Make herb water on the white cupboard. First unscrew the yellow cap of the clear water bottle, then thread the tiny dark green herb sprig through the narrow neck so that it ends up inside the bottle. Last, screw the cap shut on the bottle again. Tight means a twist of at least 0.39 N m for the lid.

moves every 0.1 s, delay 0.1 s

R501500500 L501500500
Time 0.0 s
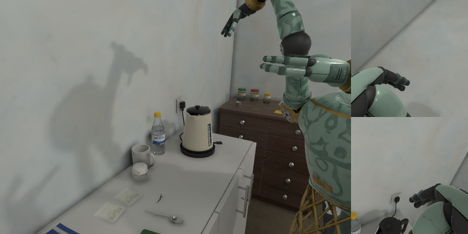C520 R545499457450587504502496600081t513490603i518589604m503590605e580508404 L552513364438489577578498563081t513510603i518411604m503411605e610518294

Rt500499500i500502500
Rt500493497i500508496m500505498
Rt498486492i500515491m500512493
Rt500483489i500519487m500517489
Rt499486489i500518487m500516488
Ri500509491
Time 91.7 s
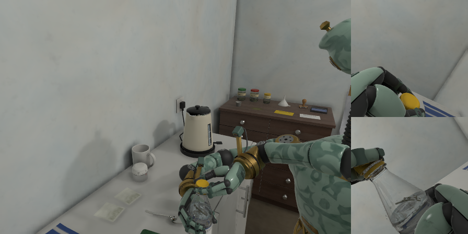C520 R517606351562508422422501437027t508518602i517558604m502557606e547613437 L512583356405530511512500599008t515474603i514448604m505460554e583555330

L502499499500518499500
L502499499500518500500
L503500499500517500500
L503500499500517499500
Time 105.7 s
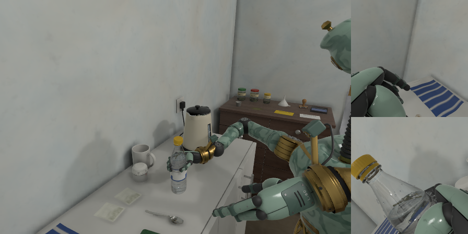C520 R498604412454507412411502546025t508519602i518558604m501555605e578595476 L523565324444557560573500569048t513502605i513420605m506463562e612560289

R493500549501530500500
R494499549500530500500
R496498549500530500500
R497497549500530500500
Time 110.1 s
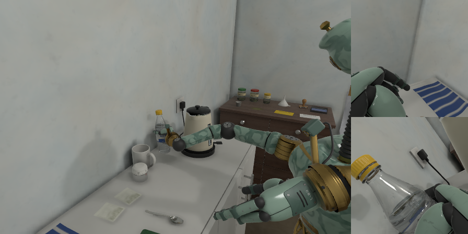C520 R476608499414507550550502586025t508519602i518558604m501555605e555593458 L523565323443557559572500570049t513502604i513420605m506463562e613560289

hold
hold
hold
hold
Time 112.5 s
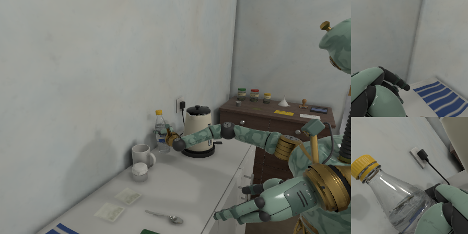C520 R476608499414507550550502586025t508519602i518558604m501555605e555593458 L523565323443557559572500570049t513502604i513420605m506463562e613560289

hold
hold
hold
hold
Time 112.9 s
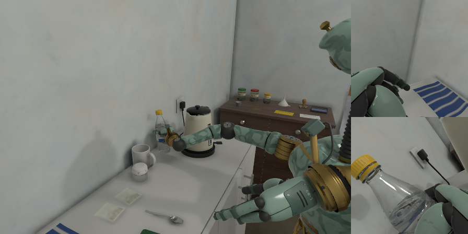C520 R476608499414507550550502586025t508519602i518558604m501555605e555593458 L523565323443557559572500570049t513502604i513420605m506463562e613560289

hold
hold
hold
hold
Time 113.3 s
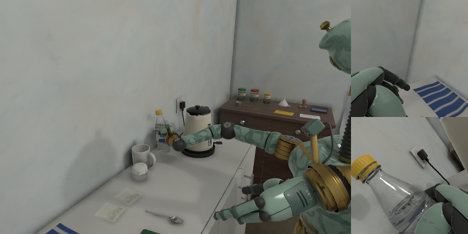C520 R476608499414507550550502586025t508519602i518558604m501555605e555593458 L523565323443557559572500570049t513502604i513420605m506463562e613560289

hold
hold
hold
hold
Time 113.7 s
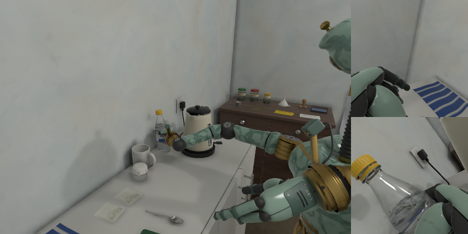C520 R476608499414507550550502586025t508519602i518558604m501555605e555593458 L523565323443557559572500570049t513502604i513420605m506463562e613560289

hold
hold
hold
hold
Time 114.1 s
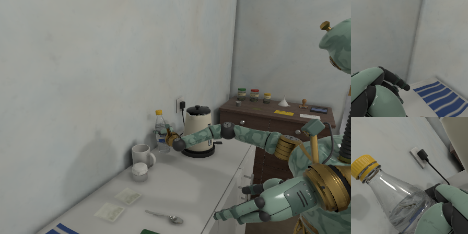C520 R476608499414507550550502586025t508519602i518558604m501555605e555593458 L523565323443557559572500570049t513502604i513420605m506463562e613560289

hold
hold
hold
hold
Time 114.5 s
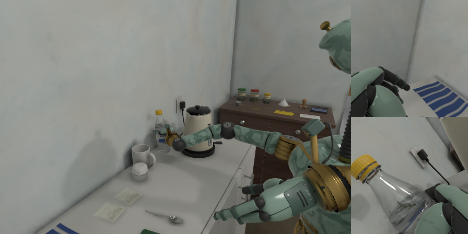C520 R476608499414507550550502586025t508519602i518558604m501555605e555593458 L523565323443557559572500570049t513502604i513420605m506463562e613560289

hold
hold
hold
hold
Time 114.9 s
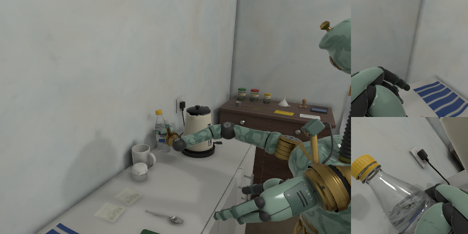C520 R476608499414507550550502586025t508519602i518558604m501555605e555593458 L523565323443557559572500570049t513502604i513420605m506463562e613560289

hold
hold
hold
hold
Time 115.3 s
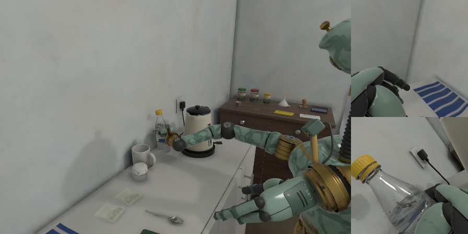C520 R476608499414507550550502586025t508519602i518558604m501555605e555593458 L523565323443557559572500570049t513502604i513420605m506463562e613560289

hold
hold
hold
hold
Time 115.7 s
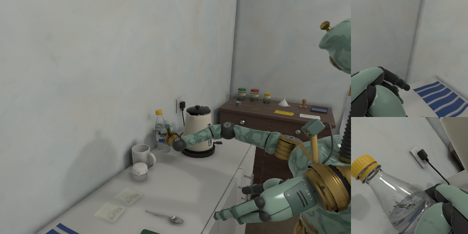C520 R476608499414507550550502586025t508519602i518558604m501555605e555593458 L523565323443557559572500570049t513502604i513420605m506463562e613560289

hold
hold
hold
hold
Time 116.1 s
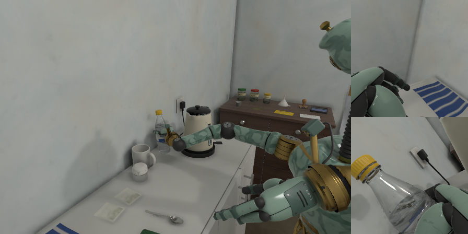C520 R476608499414507550550502586025t508519602i518558604m501555605e555593458 L523565323443557559572500570049t513502604i513420605m506463562e613560289

hold
hold
hold
hold
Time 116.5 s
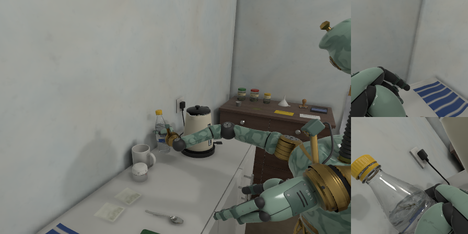C520 R476608499414507550550502586025t508519602i518558604m501555605e555593458 L523565323443557559572500570049t513502604i513420605m506463562e613560289

hold
hold
hold
hold
